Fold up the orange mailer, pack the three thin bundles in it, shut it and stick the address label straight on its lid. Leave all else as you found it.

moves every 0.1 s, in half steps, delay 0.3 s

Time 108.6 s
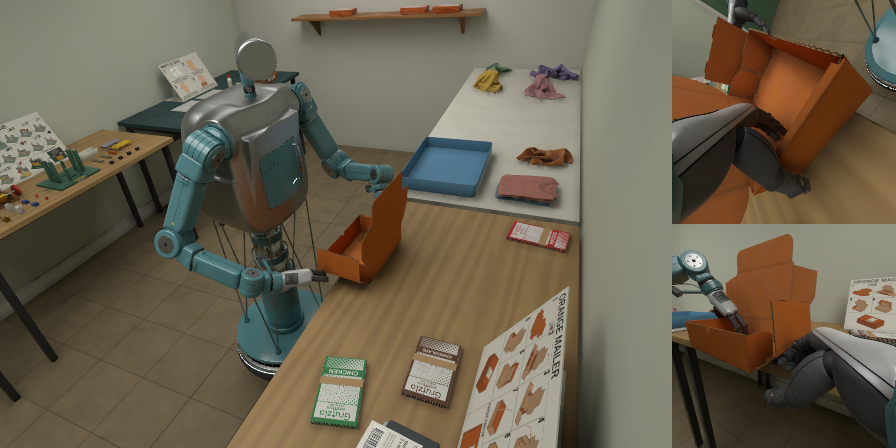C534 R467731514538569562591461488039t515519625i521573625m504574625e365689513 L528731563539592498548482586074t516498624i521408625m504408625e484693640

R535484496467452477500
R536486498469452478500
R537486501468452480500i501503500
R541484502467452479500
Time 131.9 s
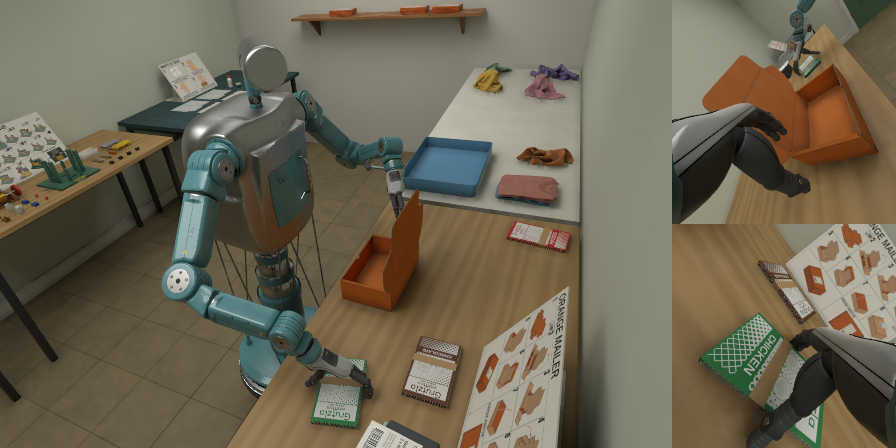C534 R484736413496600494598503483096t515473614i521620615m504623616e397672446 L536698550513598483499517599074t515498625i521409625m504409625e498683638

Rt500495497i500493504m500493504
R496506501i500493504m500493504
Rm500492504
Ri500493504m500492504
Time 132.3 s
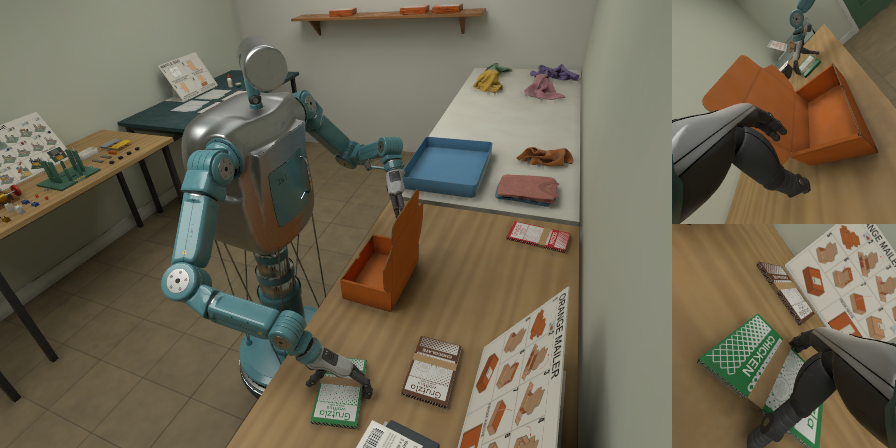C534 R484735413496600494599503483096t515471613i521615619m504620618e397671445 L536698551513598483499517599074t515498625i521409625m504409625e498683638

Ri500498501m500491504
Rm500491504
Rm500491504
Ri500500499m500490504
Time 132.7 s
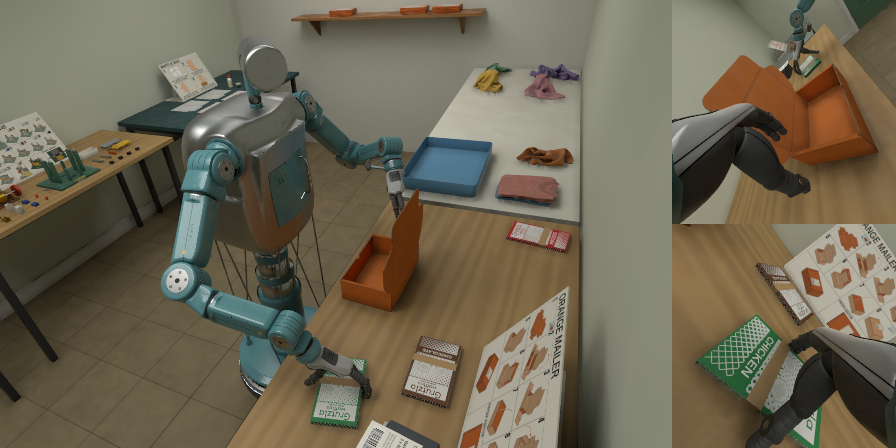C534 R484735413497600494599502483096t515469612i521612622m504618621e397671445 L536698551513598483499517599074t515498625i521409625m504409625e498683638

hold
Rm500489504
Rm500489503
Rm500489503
Rm500489503
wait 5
Rt500505503i500493503m500492502
hold
hold
Rt500503502i500494502m500491502
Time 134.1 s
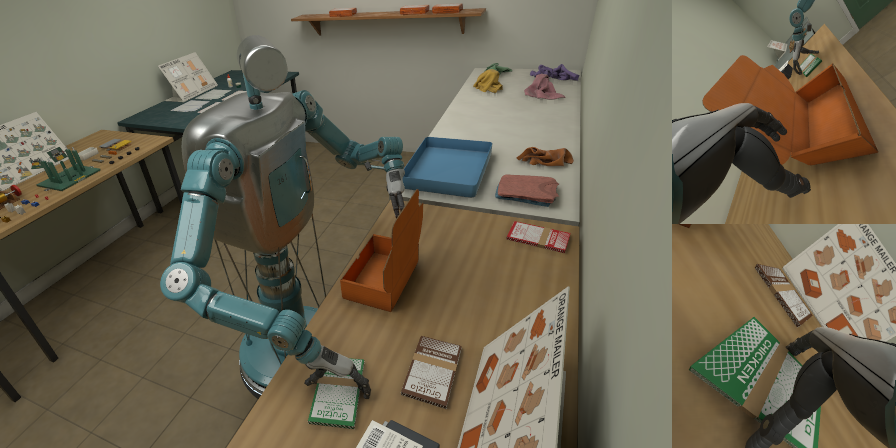C534 R484735413498600494599501483096t515470612i521608623m504615623e397671446 L536698551513598483499517599074t515498625i521409625m504409625e498683638

Rt500504502i500493502m500490502
Rt500505503i500491503m500489503
Rt500505502
Rt500506503i500490503m500489503
Rt500506502i500490502
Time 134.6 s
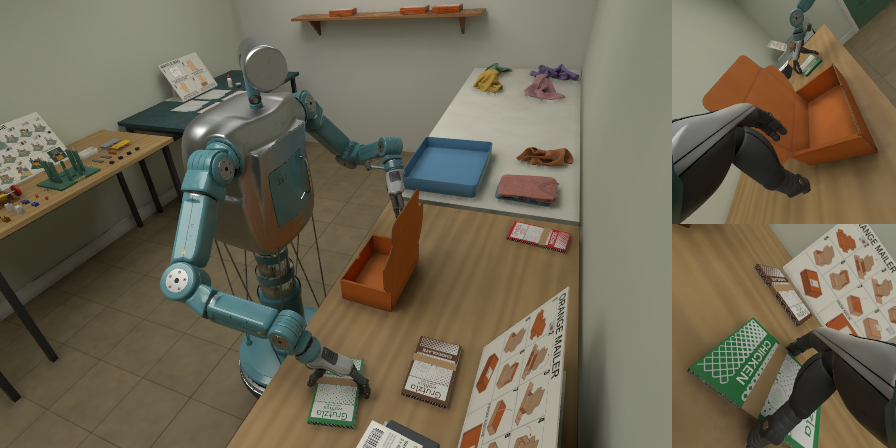C534 R485734413498600494599501483096t515477616i521605625m504613623e397671445 L536698551513598483499517599074t515498625i521409625m504409625e498683638

Rt500507502i500490502m500488502
Rt500508502i500489502m500488502
R493514502t500508503i500487502m500488502
R493504502t500508503i500485502
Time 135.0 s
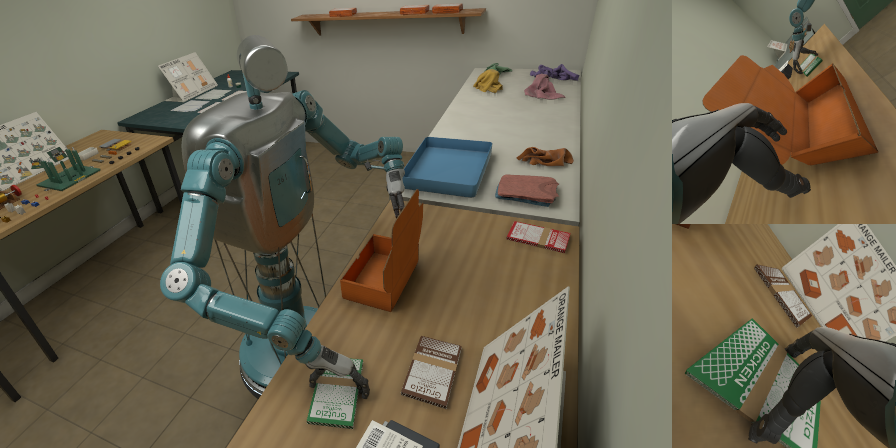C534 R485734413498600494599501483096t515481619i521602625m504610624e397671445 L536698551513598483499517599074t515498625i521409625m504409625e498683638

R493488502t500509503i500484503m501489502
R494462500t500512503i500484502m501491501
R500440500t499513503i499483502m501496500
R500454500t500513503i500488500m500492500
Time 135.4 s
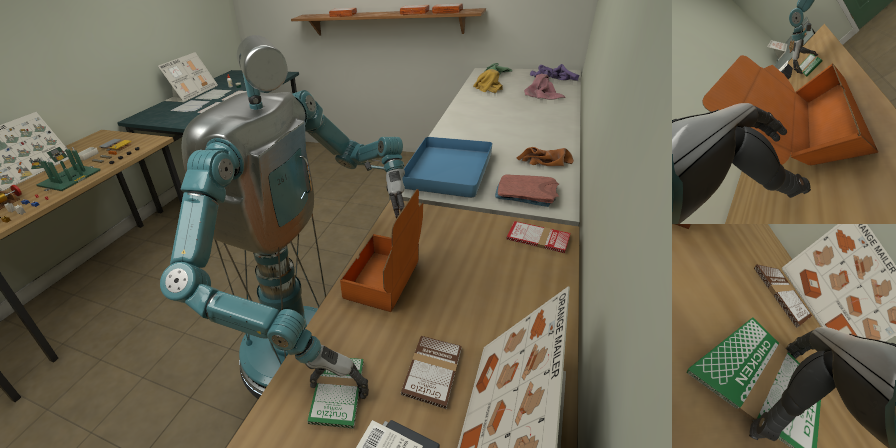C534 R484733413496600494598503483096t516483620i521601625m504602625e396671445 L536698550513598483499517599074t515498625i521409625m504409625e498683638

Rt500512502i500492499m500492500
R500498500t500493500i500508498m500496500
Rt500493500i500505498m500495499
Rt500498500i500499499m500495500
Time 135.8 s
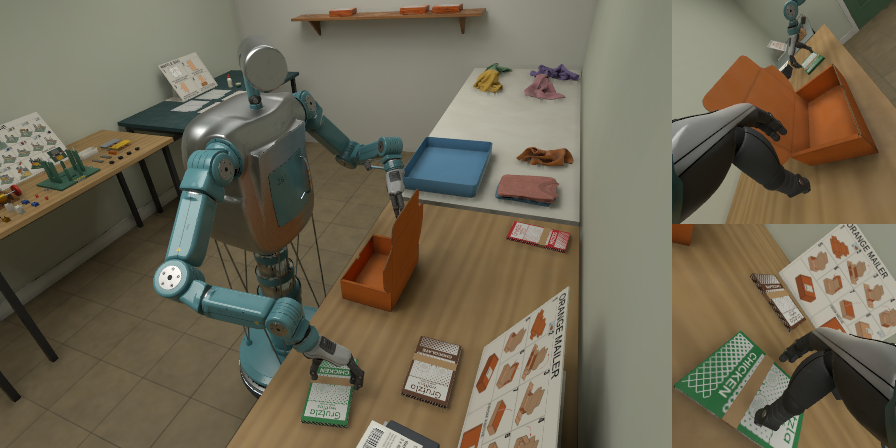C534 R483725413495600495598504483073t515499624i521581627m504593626e395667442 L536698550513598483499517599074t515498625i521409625m504409625e498683638

Rt500506500i500497500
R500500500t500504500i500510500m500508500
R500498500t500495500i500519500m500515500
R500496500t500488498m500520499
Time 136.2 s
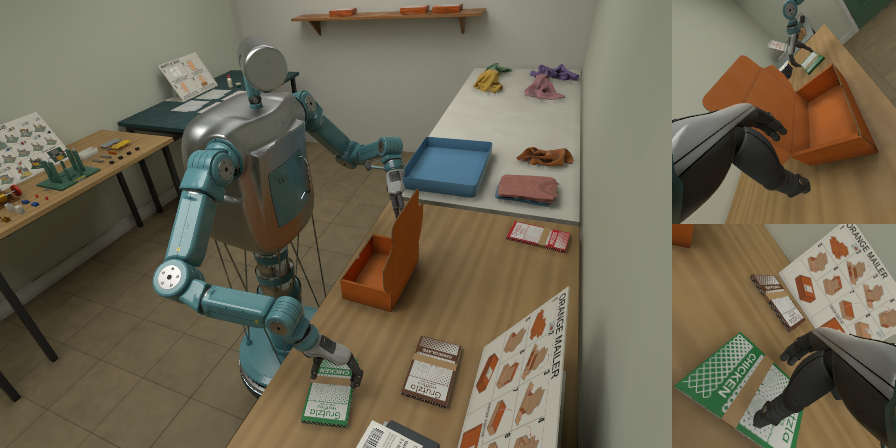C534 R483725414495600495598504483073t515497625i521583625m504587625e395667442 L536698550513598483499517599074t515498625i521409625m504409625e498683638

R500496500t500485495i500519494m500519496
R500494500t500484492i500517491m500516493
R500494500t500482490i500521487m500516490
R500496500t497486492i500515490m500512492
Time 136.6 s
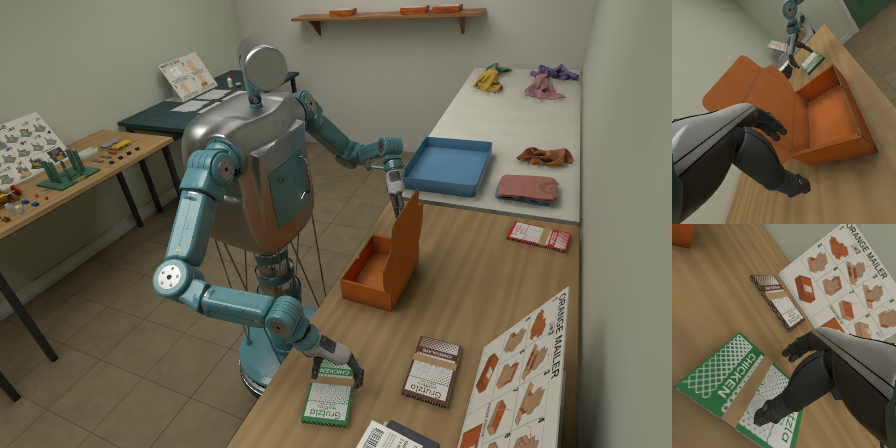C534 R483724414495600495598504483096t515490624i521601625m504604625e395667442 L536698550513598483499517599074t515498625i521409625m504409625e498683638

R500498500t498491494m500510494
Rt500496496
hold
Rm500501499
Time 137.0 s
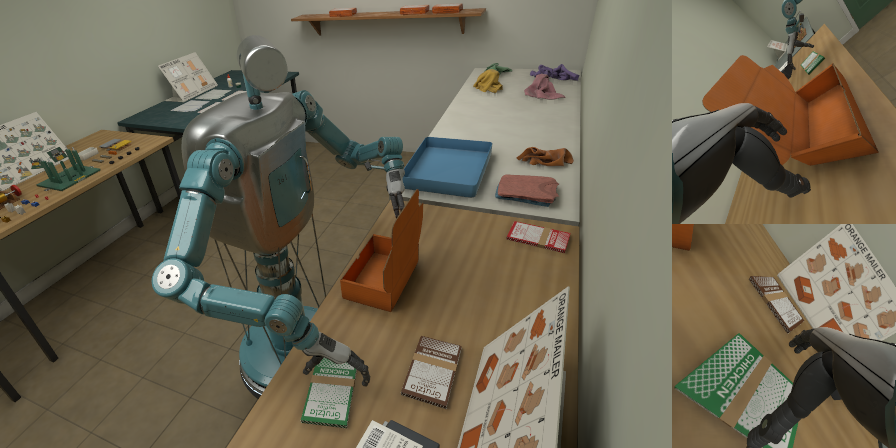C534 R483723413495600495598504483096t514471614i521623613m504622615e395666442 L536698550513598483499517599074t515498625i521409625m504409625e498683638

R498504501
R482528503
R465554506
R467564507
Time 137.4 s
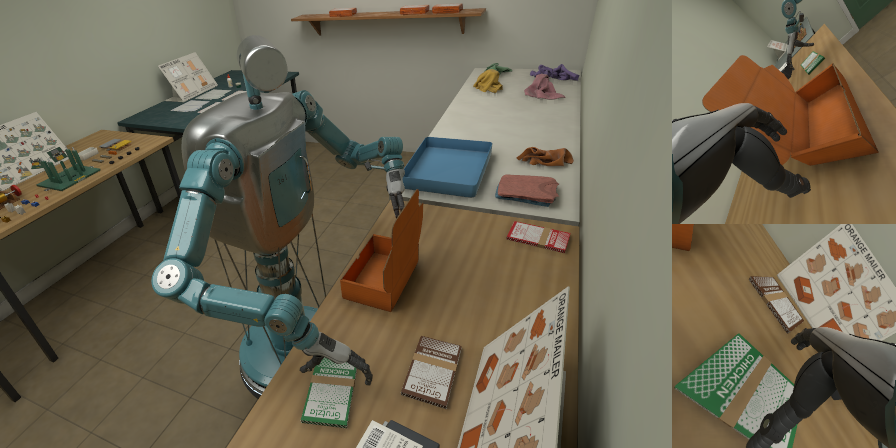C534 R483724414495600495598504483096t515468611i521624612m504626613e394666442 L536698550513598483499517599074t515498625i521409625m504409625e498683638

R484554504
R498532501
R500512500
hold
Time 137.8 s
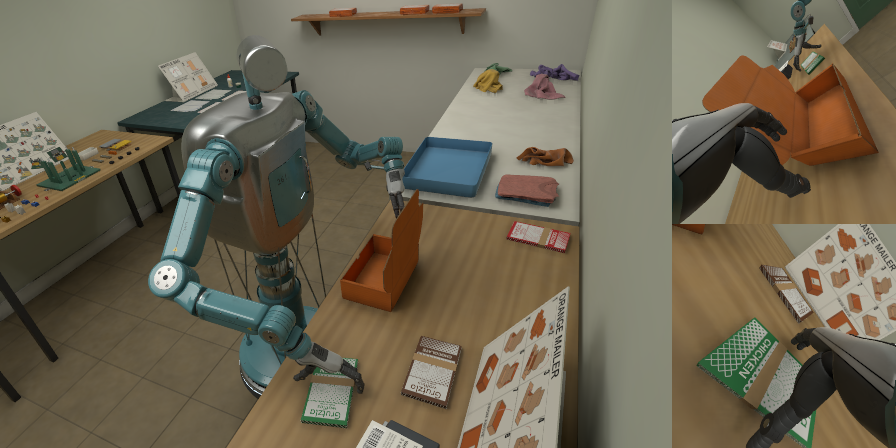C534 R478735415495600495598504483096t515468611i521624612m504626613e391669445 L536698550513598483499517599074t515498625i521409625m504409625e498683638

hold
Rt500504503i500495504m500494504
hold
Rt500504503i500495504m500494504
Rt500503502i500494504m500494504
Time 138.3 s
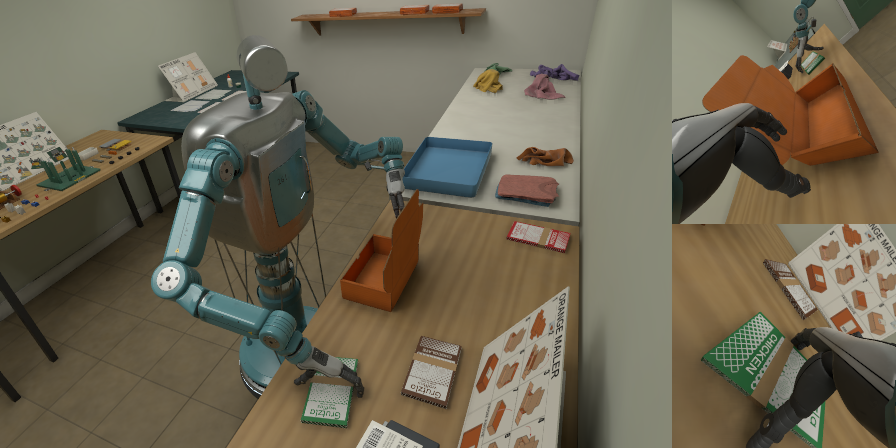C534 R478736415495600495598504483096t515469611i521624612m504625613e392670445 L536698550513598483499517599074t515498625i521409625m504409625e498683638

Ri500494504m500494504
Ri500494504m500493504
Rt500502501i500494503m500493504
Rt500503502i500493504m500492504
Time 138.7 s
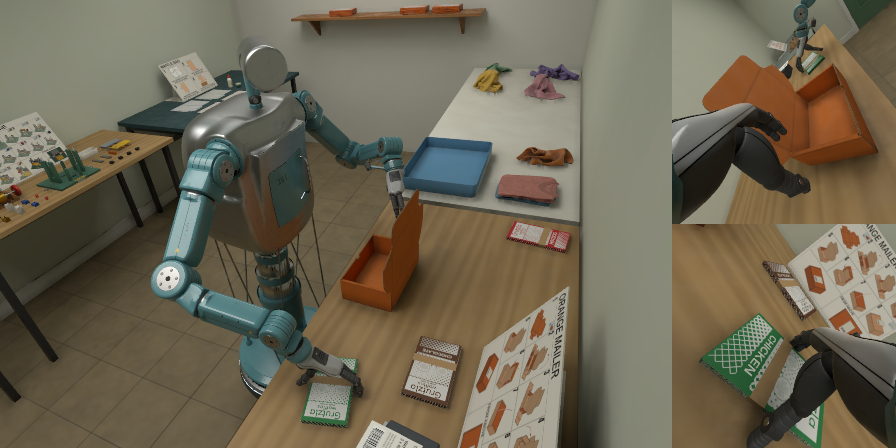C534 R478736414496600494598503483096t515474615i521617618m504622617e392669445 L536698550513598483499517599074t515498625i521409625m504409625e498683638

Rt500504503i500493504
Rm500492504
Rt500503502i500498501m500492504
Rt500504502m500492504
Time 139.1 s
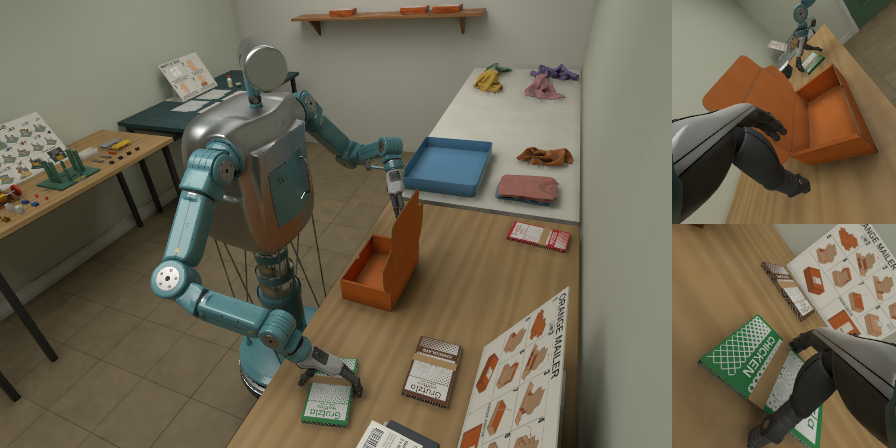C534 R479735414497600494599502483096t515477617i521613621m504618619e391669445 L536698551513598483499517599074t515498625i521409625m504409625e498683638

Rm500491504
Rt500503502
Rt500502501m500490504
Rt500504502m500490504
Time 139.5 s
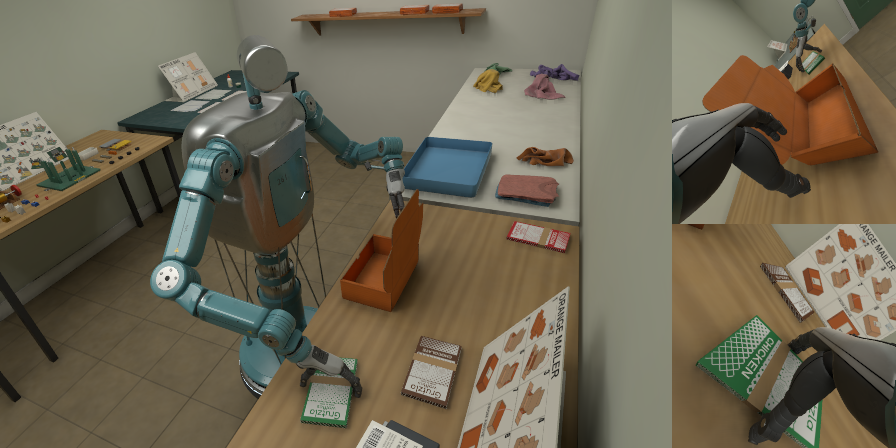C534 R479735414497600494599501483096t515481619i521612621m504618621e391669445 L536698551513598483499517599074t515498625i521409625m504409625e498683638

Rt500505503m500489504
hold
Rt500504502m500488503
Rt500506502
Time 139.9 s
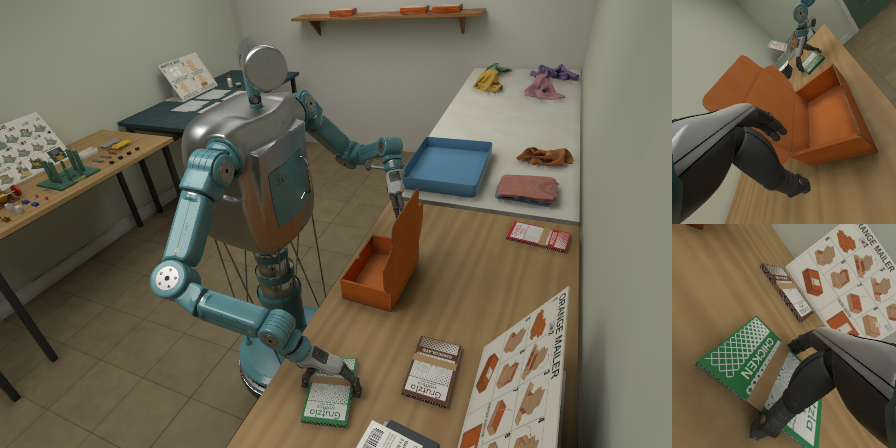C534 R479735414498600494599501483096t515485622i521612621m504617622e391669445 L536698551513598483499517599074t515498625i521409625m504409625e498683638

Rt500501500
Rm500489503
hold
Rt500499500
Rt500510503i500491504m500491502
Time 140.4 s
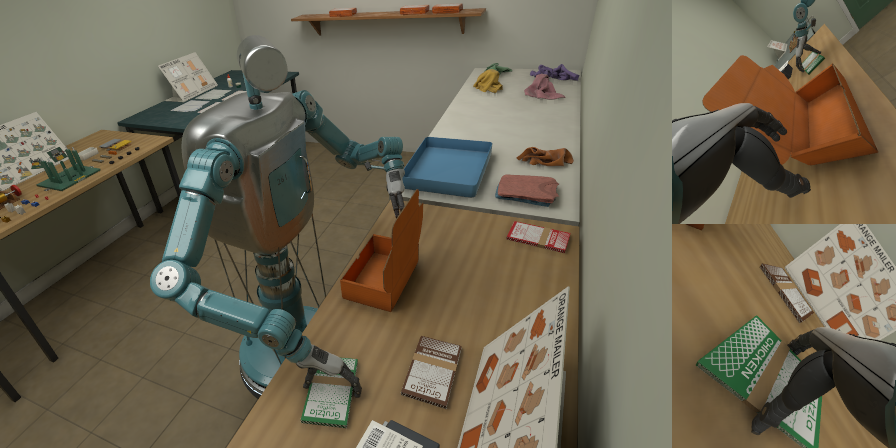C534 R479735414498600494599501483096t515487623i521612621m504616622e391669445 L536698551513598483499517599074t515498625i521409625m504409625e498683638

Rt501525504i500482505m500486502
Rt501538503i500474506m500481503
Ri500474505
Rt501533502i499473505
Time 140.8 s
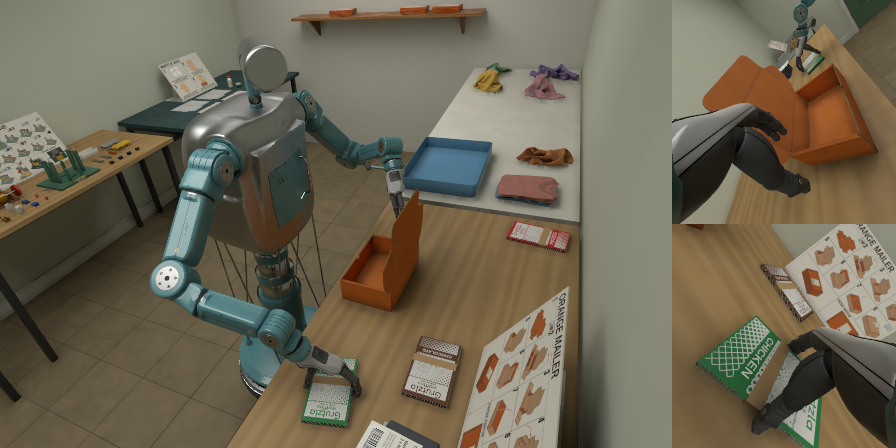C534 R479735414498600494599501483096t515489623i521611622m504614622e391669445 L536698551513598483499517599074t515498625i521409625m504409625e498683638

hold
R493508502t502532502
R493496502
R494476500
R496448499
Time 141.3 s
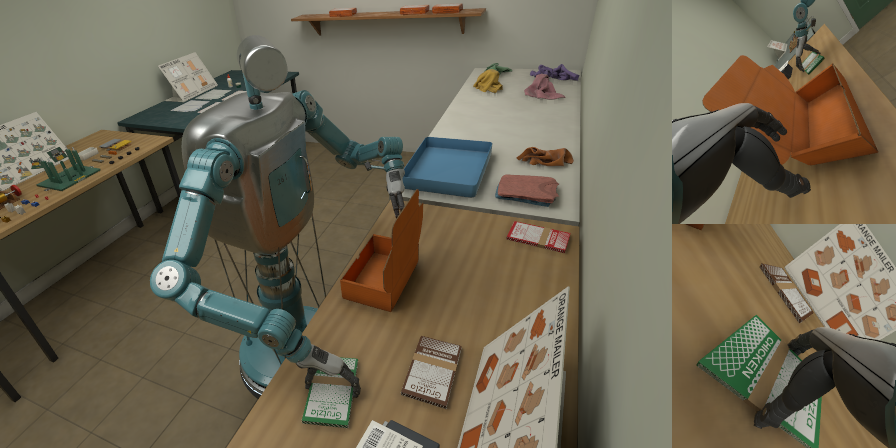C534 R479735414498600494599501483096t514492624i522610622m504611622e391669445 L536698551513598483499517599074t515498625i521409625m504409625e498683638

R500440500t502535502m500490501
R501466502
R502490501
hold
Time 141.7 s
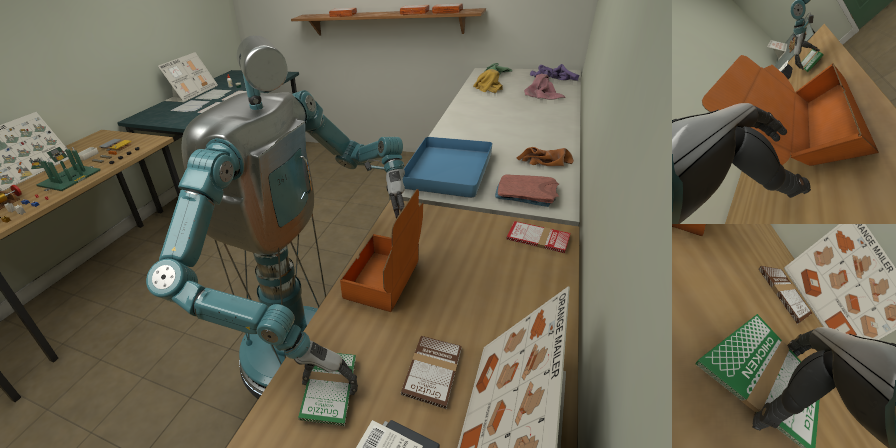C534 R478726414495600494598504483096t515490623i521609622m504609623e389665443 L536698550513598483499517599074t515498625i521409625m504409625e498683638

hold
R487482515500506500500
R475464532500514500500
R465444554500522500500
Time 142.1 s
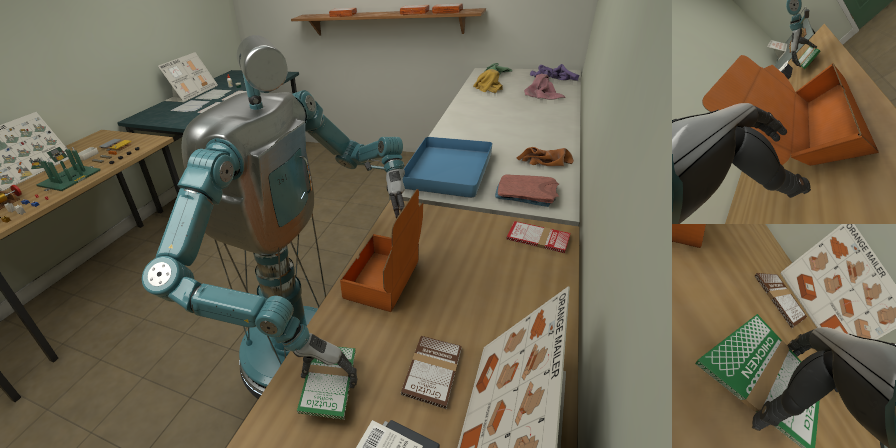C534 R478725415495600495598504483096t515490623i521609622m504609623e389664442 L536698550513598483499517599074t515498625i521409625m504409625e498683638

R463434572500526500500e447486515
R484444593500524500500e473512521
R512462606502518501500
R536478609502512501500
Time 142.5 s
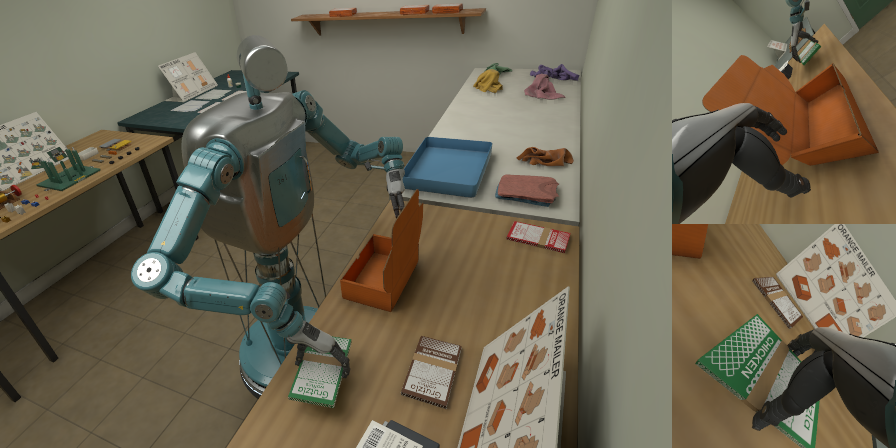C534 R471715425494600495595504469096t515490623i521609622m504609623e379660444 L536698550513598483499517599074t515498625i521409625m504409625e498683638

R548492609500506500500
R557498607500504500500t500535502
R560502606
R562502607
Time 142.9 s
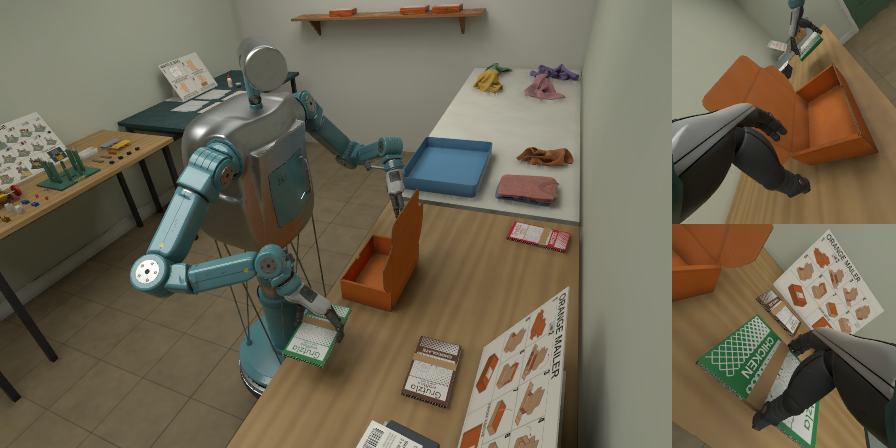C534 R477709448494600496591504460096t515490623i521609622m504609623e386670448 L536698550513598483499517599074t515498625i521409625m504409625e498683638

R560502606502500501500
R560502606502502501500
R560504606
R560502606
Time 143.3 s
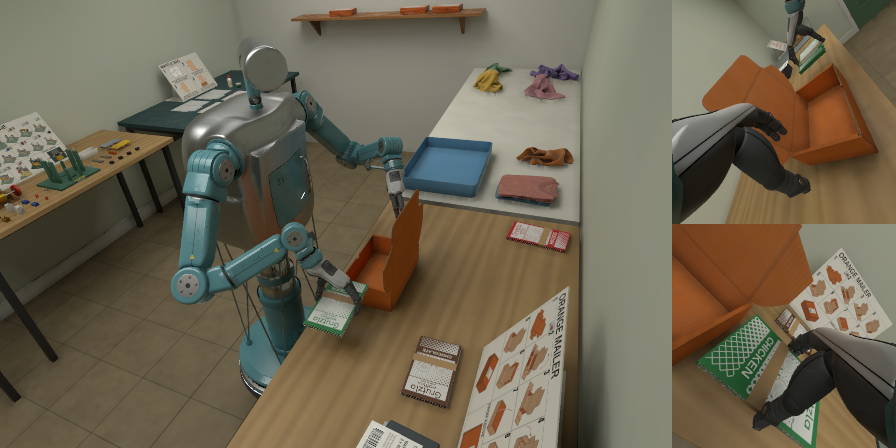C534 R488710467494600496591504459096t515490623i521609622m504609623e405684457 L536698550513598483499517599074t515498625i521409625m504409625e498683638

R560502606501502498500
R560502606
R560504604
R561514594500502500500
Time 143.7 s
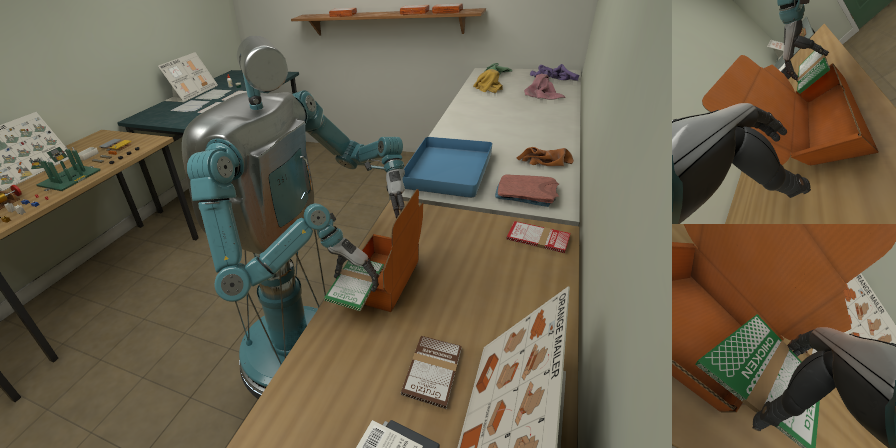C534 R501710490493600497590505458096t515490623i521609622m504609623e425692473 L536698550513598483499517599074t515498625i521409625m504409625e498683638

R560530579
R543556544
R522578511e492504506
R506588495e478506495
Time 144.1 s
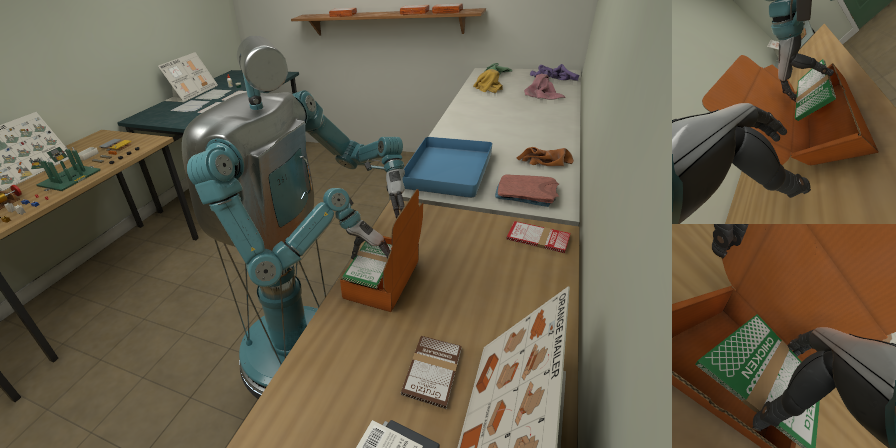C534 R513713511493600497590505456096t515490623i521609622m504609623e439692489 L536698550513598483499517599074t515498625i521409625m504409625e498683638

R501580496e478508497
R499556498
R497532497
R499512498
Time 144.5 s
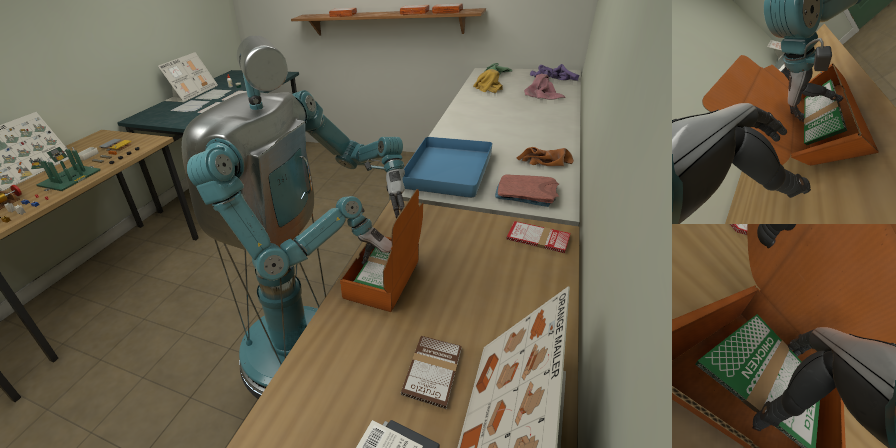C534 R518728514493600497590505456096t515490623i521609622m504609623e437693490 L536698550513598483499517599074t515498625i521409625m504409625e498683638

Ri498475505m501490502
hold
hold
R500500500500500500500
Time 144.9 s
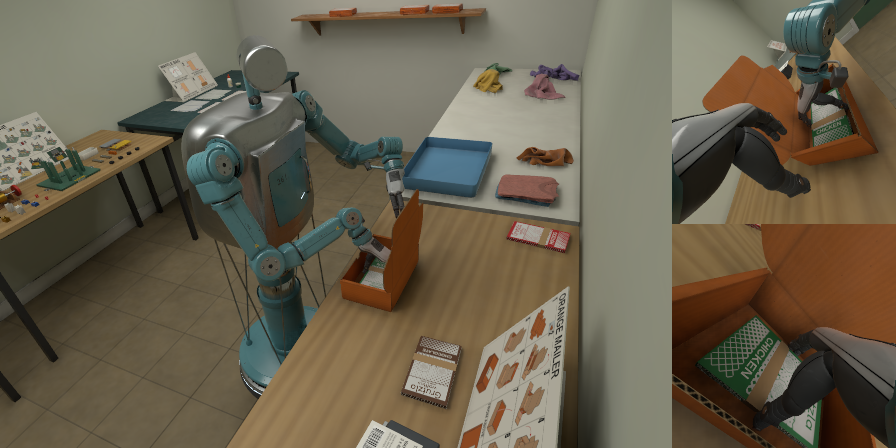C534 R518733514495600496590503456096t515490623i521608622m504609622e435694490 L536698550513598483499517599074t515498625i521409625m504409625e498683638

hold
hold
hold
Rt500532504i499478505m501491502
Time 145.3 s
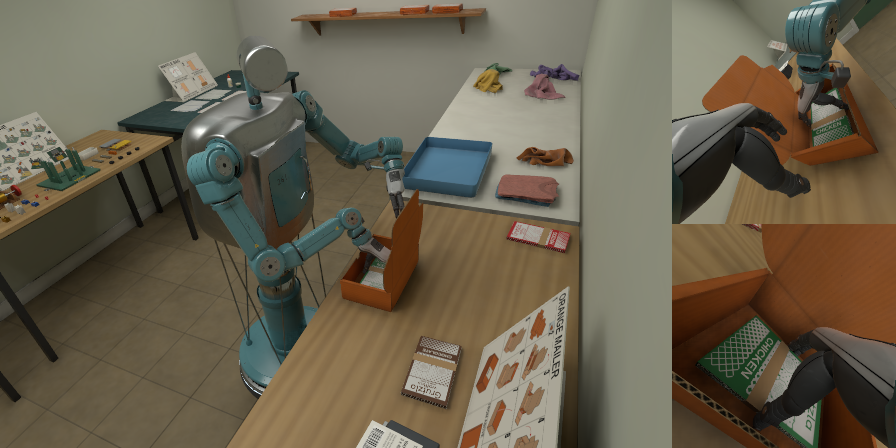C534 R518733514495600496590502456096t515490623i521609622m504609623e435694490 L536698550513598483499517599074t515498625i521409625m504409625e498683638

Rt500514503i499490503m501496501
Rt501500500i500501500m500501500
Rt501499500i500501499m500501499
Rt500499500i500502499m500502499
Rt500499500i500502498m500502498
Rt500498499i500504497m500504497
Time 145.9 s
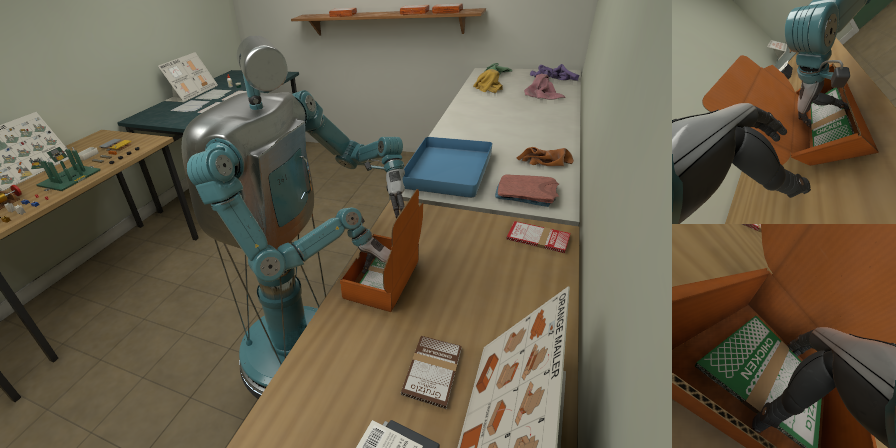C534 R518733514495600496590503456096t515488623i521610622m504610623e435694490 L536698550513598483499517599074t515498625i521409625m504409625e498683638

Rt500490495i500507496m500508496
Rt500491495i500505497m500510495
Rt500495497i500501500m500509496
Ri500498502m500508496
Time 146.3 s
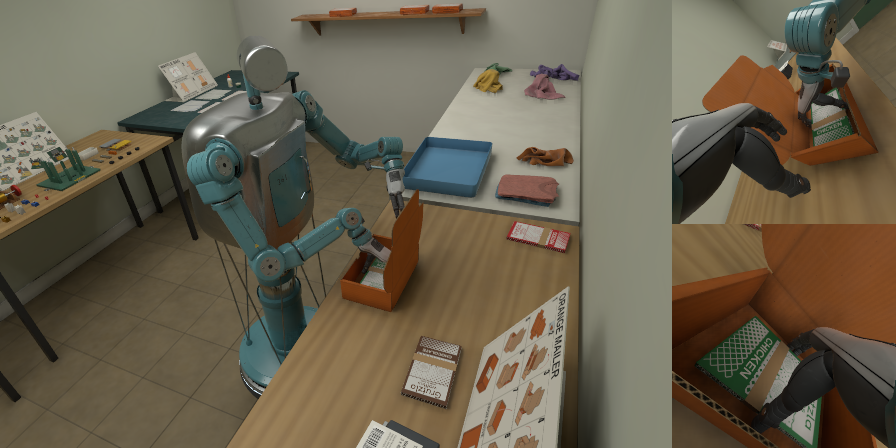C534 R518733514495600496590503456096t515485622i521614619m504613620e435694490 L536698550513598483499517599074t515498625i521409625m504409625e498683638

R501468498501500502500m500501501
R499426498t501500500i500499500m500501500
R500396500t500504501i500496501m500498501
R500388500t500507502i500495501m500497501
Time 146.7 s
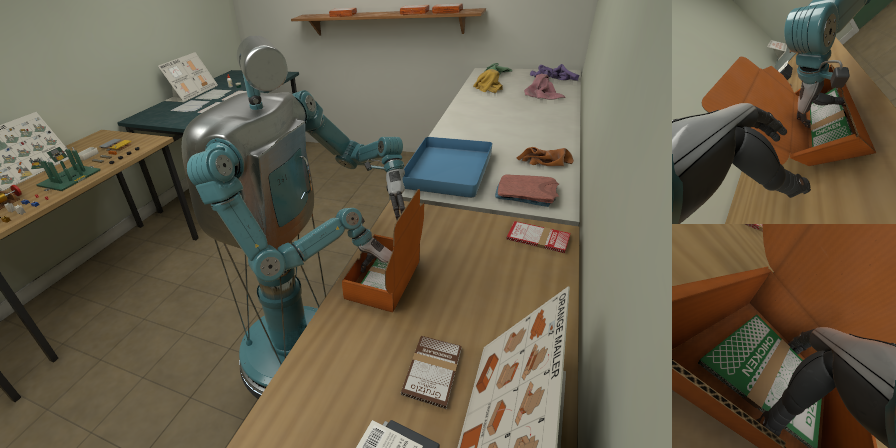C534 R518729514494600497590504456096t515483620i521615619m504618618e436694490 L536698550513598483499517599074t515498625i521409625m504409625e498683638

R498420499t500497499i500500501m500497503
R498464499m500498502
hold
hold
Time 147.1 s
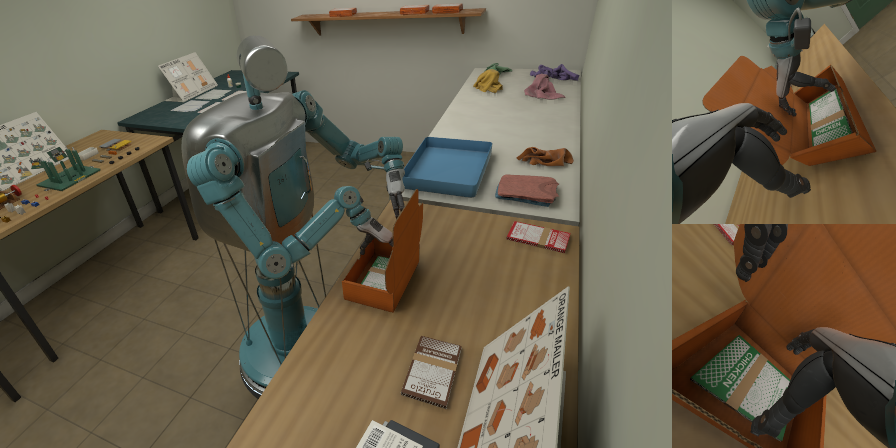C534 R518711514494600497590504456096t515487621i521611620m504615620e442691490 L536698550513598483499517599074t515498625i521409625m504409625e498683638

R477500458499502502500e478502464
R455498413t500495497i500505496m500506496e452504433
R443498393500504500500t499490494i500510493m500510493e434504423
R442498395t500490494i500509493
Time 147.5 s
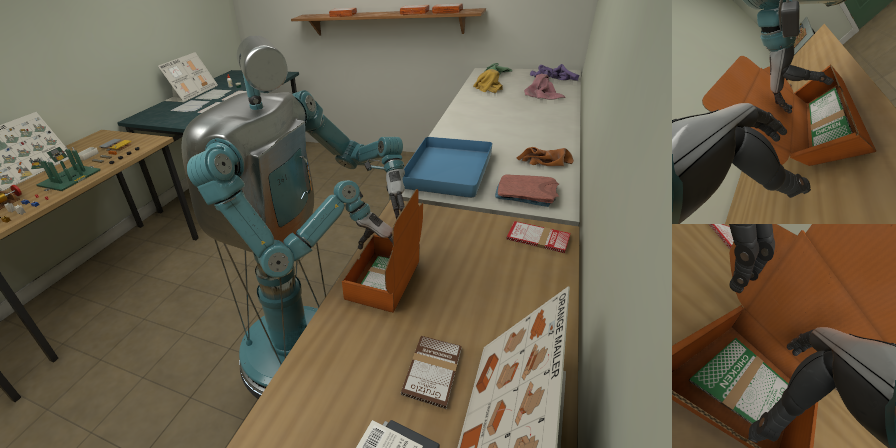C534 R515710508493600497589505455096t516480619i521614620m504614621e441691488 L536698551513598483499517599074t515498625i521409625m504409625e498683638

R442496395t497494496
R442496395500504500500t500497497
R442498395t500499499
R444498395499504502500
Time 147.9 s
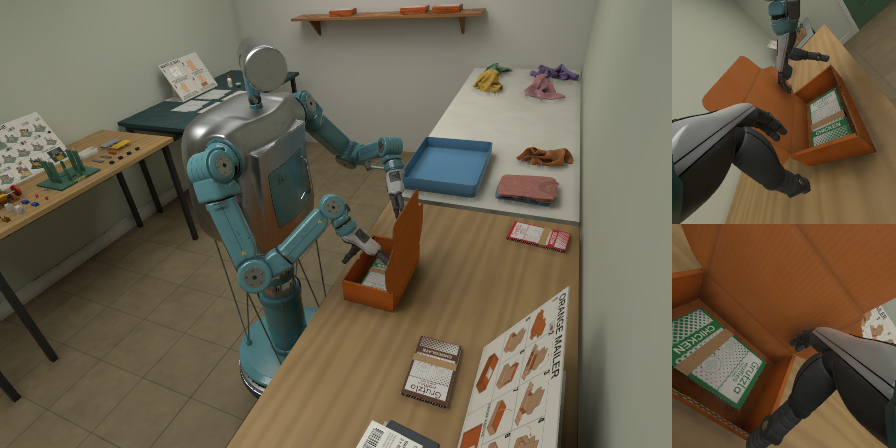C534 R504709489494600497589504454096t515470613i521623613m504623614e426691472 L536698550513598483499517599074t515498625i521409625m504409625e498683638

R444498395498504501500
R444498395
R442496395500504500500
R444496395500504500500e420446455
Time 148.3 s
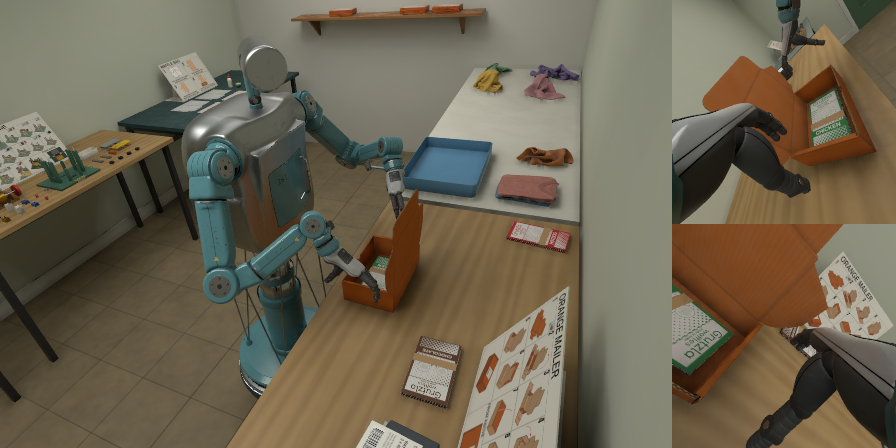C534 R491709463494600497587504451096t515470613i521623613m504624614e408686460 L536698550513598483499517599074t515498625i521409625m504409625e498683638

R449498394499504502500
R458502391499506502500
R484506388500512500500
R511512388498518499500
